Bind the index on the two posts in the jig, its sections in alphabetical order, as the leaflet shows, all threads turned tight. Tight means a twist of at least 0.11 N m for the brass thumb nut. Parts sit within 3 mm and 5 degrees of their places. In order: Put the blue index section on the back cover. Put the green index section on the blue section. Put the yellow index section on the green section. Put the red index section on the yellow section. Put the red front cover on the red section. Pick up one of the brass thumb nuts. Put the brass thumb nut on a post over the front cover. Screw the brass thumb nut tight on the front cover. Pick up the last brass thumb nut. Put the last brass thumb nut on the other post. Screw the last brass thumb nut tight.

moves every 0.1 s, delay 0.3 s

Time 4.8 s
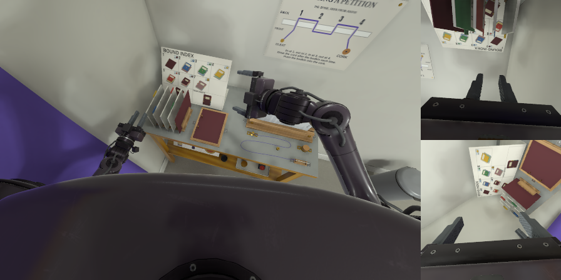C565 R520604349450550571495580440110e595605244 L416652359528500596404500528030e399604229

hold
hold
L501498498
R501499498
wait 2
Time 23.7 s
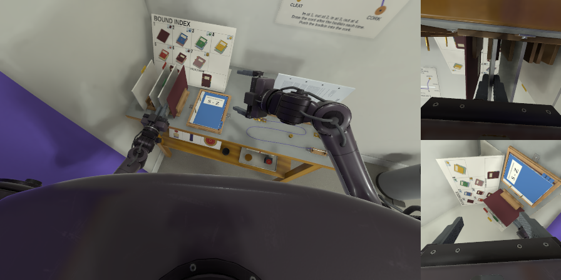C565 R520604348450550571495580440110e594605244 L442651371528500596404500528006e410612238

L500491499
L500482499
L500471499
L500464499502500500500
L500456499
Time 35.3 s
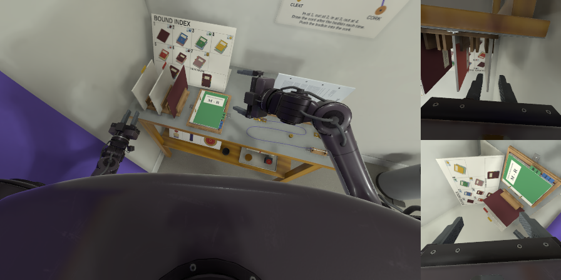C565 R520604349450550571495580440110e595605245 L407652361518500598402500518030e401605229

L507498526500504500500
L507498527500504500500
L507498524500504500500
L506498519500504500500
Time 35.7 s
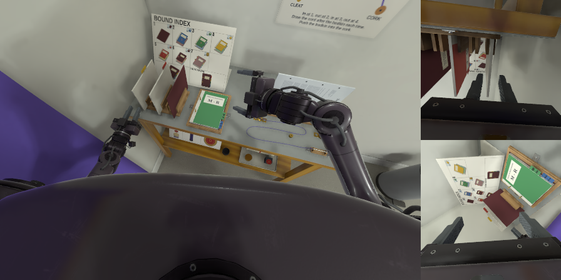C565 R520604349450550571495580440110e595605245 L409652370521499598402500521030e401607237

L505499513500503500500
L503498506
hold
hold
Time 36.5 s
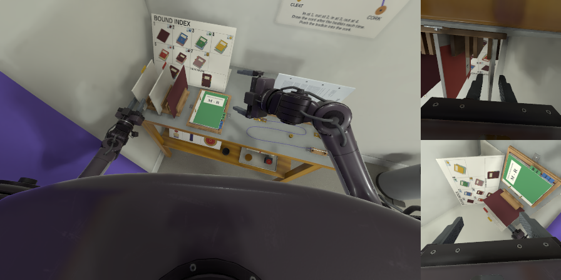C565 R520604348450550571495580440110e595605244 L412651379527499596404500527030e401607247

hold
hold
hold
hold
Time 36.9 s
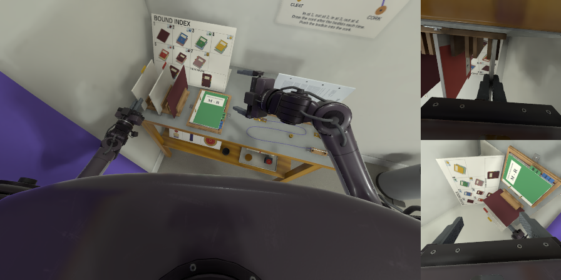C565 R520604348450550571495580440110e595605244 L411651379528499596404500528006e401607247

L501492499
L501482499
L501471499e488492491
L500463499
L501456499501499500500
L502451499501498500500
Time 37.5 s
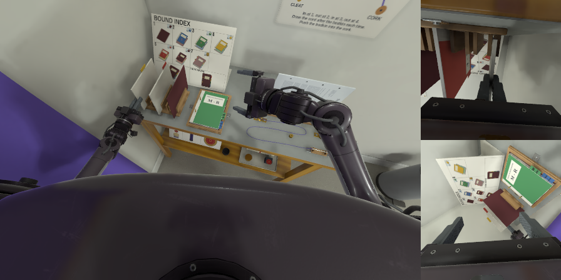C565 R520604348450550571495580440110e595605244 L412647379528500596404500528005e398605244

L502449498501498500500
L502449498502498500500
L502454499502498500500
L502461499501498500500
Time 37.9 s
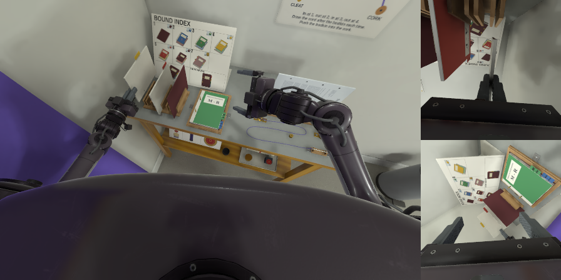C565 R520604348450550571495580440110e595605244 L412628379526500597403500526005e392600238

L502471499
L502480499501499500500
L501489499
hold
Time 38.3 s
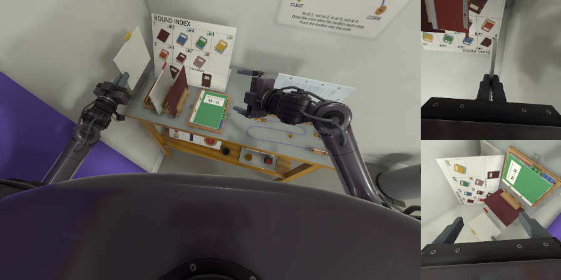C565 R520604348450550571495580440110e595605244 L412609379523500597403500523005e389597236

hold
L508499496502500504500
L518499493503500509500
L529500490504500514500
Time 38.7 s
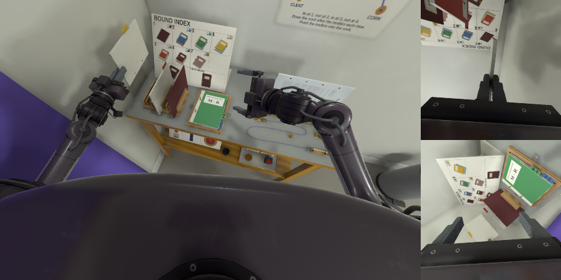C565 R520604348450550571495580440110e595605244 L413606379522500598402500522005e389597236

L539502487506501518500
L546503485507501522500e503502500
L549503484507501525500e504503502
L550504484507502526500
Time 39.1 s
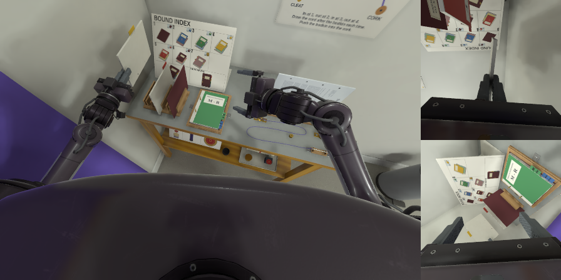C565 R520604348450550571495580440110e595605244 L422607376522499598404483521005e390598234

L551507484507502526500
L550510484508501527500
L548515484508501526500
L546521485507501526500
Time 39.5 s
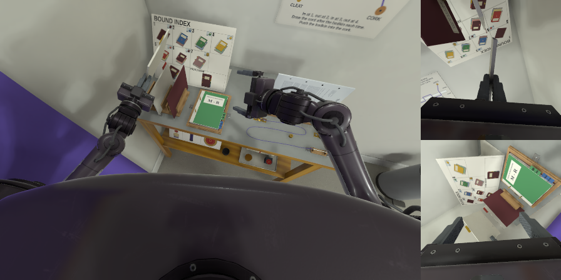C565 R520604348450550571495580440110e595605244 L443609369525498597418446520005e393601235

L544526486507501525500
L542530487507502524500
L539533488506502524500
L536535489506501523500
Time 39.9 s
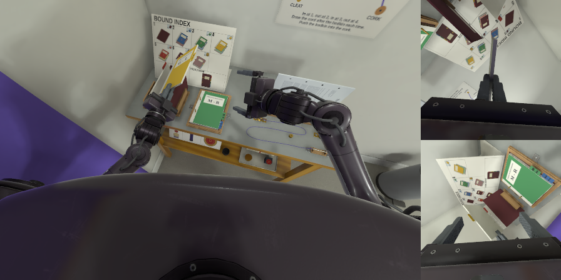C565 R520604348450550571495580440110e594605244 L464617363526498596446417513005e401607237

L533538489506501521500
L529540490505501518500
L524540492504501515500
L516539494503500510500
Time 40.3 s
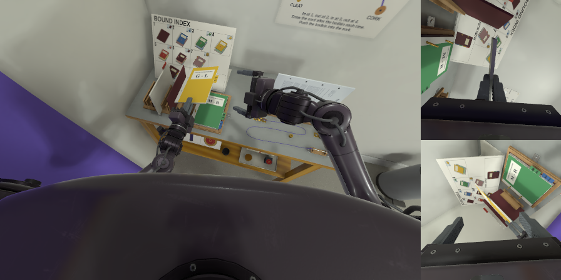C565 R520604348450550571495580440110e594605244 L480633358529499596479402506005e411612240

L509536496502500506500
L503528498
L500519499
L499510499500500500500
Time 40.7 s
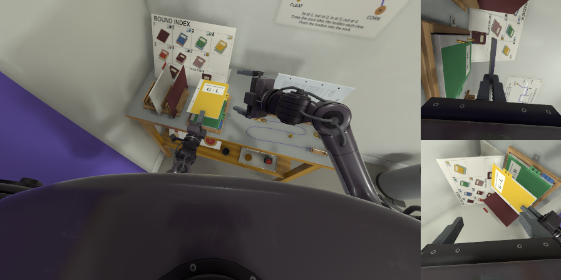C565 R520604348450550571495580440110e594605244 L490651355529500596498400500005e422616243

hold
hold
L500498499
hold
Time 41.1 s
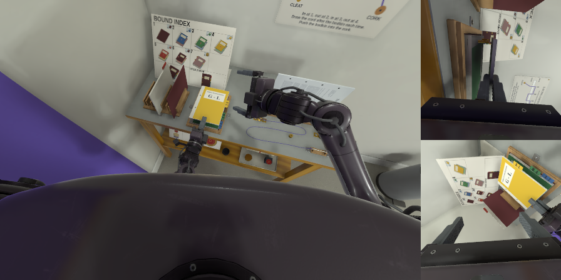C565 R520604348450550571495580440110e594605244 L490658355530500596500400500005e424617243

hold
L499498499
hold
L499499499501500500500
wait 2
L499499499
L498499499501499500500
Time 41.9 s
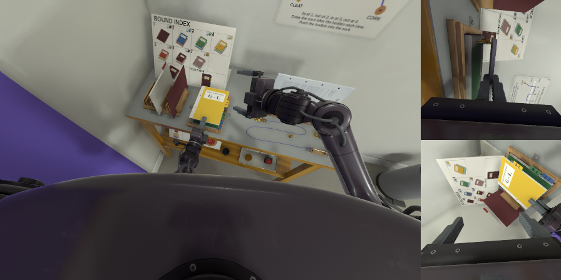C565 R520604348450550571495580440110e594605244 L490658355530500596500400500005e424617243

hold
L499500499
L499502499499500500500
L500503499498500500500
L500505499498500500500
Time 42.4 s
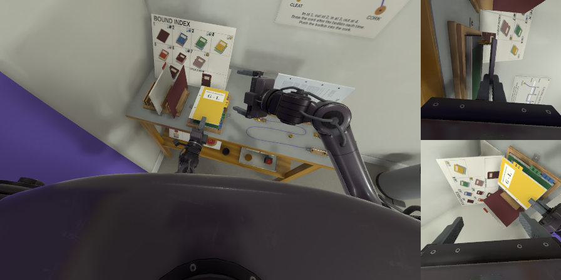C565 R520604348450550571495580440110e594605244 L490658355529500596500400500005e424617243

L499505499498500501500
L499504500498500501500
L500504499498500500500
L499503499499500500500
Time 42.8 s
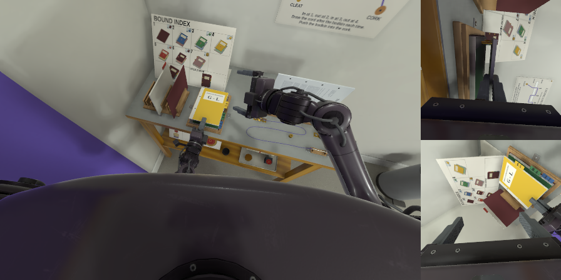C565 R520604348450550571495580440110e594605244 L490661355529503596501400503005e424617243

L499500499
L499499499500500500500
hold
L500499499
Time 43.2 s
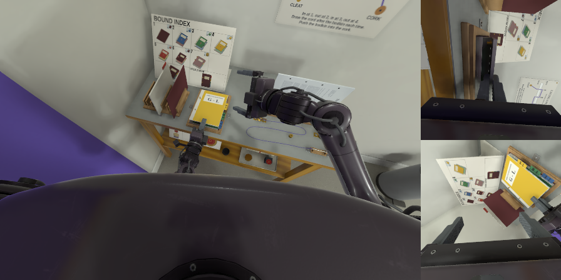C565 R520604348450550571495580440110e594605244 L490662355529507596502400506005e424617243

L500499499500500500510
L500499499500500500505
hold
hold
L499499498
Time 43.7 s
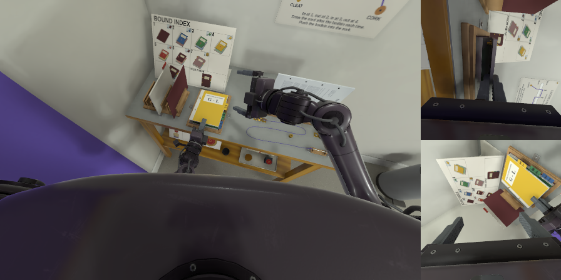C565 R520604348450550571495580440110e594605244 L490662355529507596502400507005e424617243

L498500494
L496499488
L495499484
L494498481
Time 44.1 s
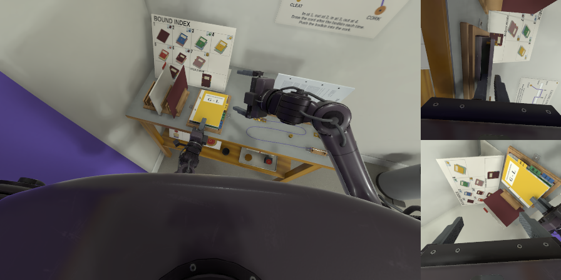C565 R520604348450550571495580440110e594605244 L489662355529507596502400507011e424616243

L494497478
L494497478
L495498482
L496498487
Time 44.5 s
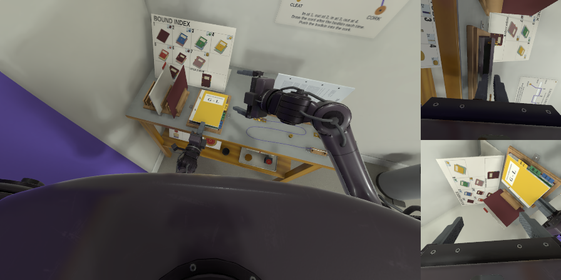C565 R520604348450550571495580440110e594605244 L487662348529507596502400507010e420615237

L497499493
hold
hold
hold
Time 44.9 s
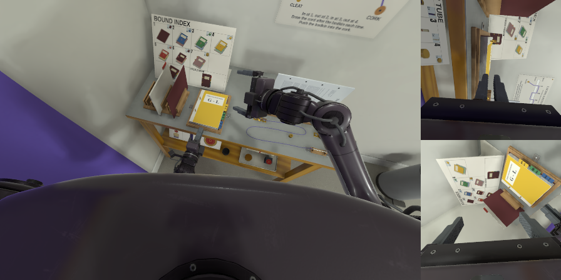C565 R520604349450550571495580440110e594605245 L485661341529507596502400507010e417614234

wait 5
L493499501499500495520
L485498503497500489500
L476496505496499483500
L468494506495499478500
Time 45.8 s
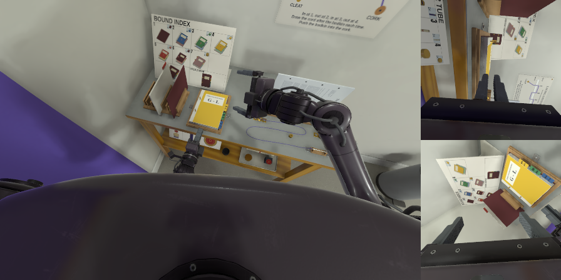C565 R520604349450550571495580440110e594605244 L485661341529507596501400507010e417614234

L462494507493499473500
L457493509492499469500
L456492510492499467500
L456493510492499467500
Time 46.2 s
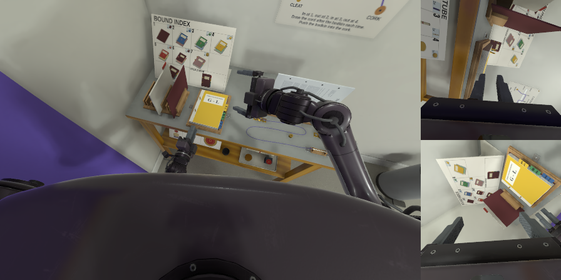C565 R520604349450550571495580440110e594605244 L474659344529505595473405514031e410611231

L456492510492498468500
L456493509492498468500
L456492510492499468500
L457493509493499468500
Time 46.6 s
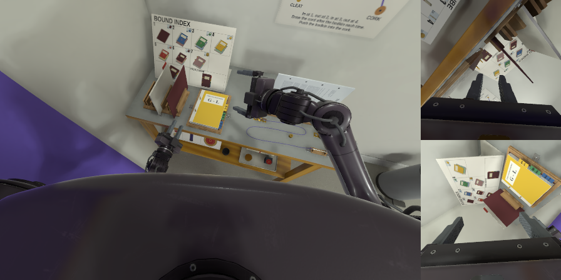C565 R520604349450550571495580440110e594605244 L457657348530503595435427523030e406608229

L461493508493499472500
L467495507494499476500
L476495505496499482500
L484497503497499488500
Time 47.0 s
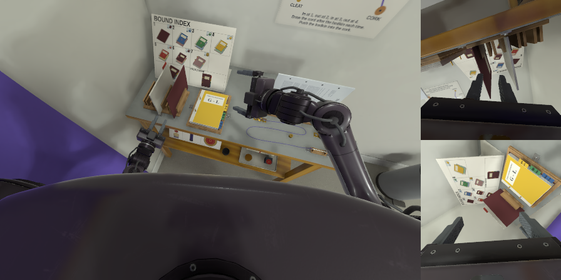C565 R520604349450550571495580440110e595605244 L435654353529500596407475528030e402605226

L492498501
L498499500500500499500
hold
hold
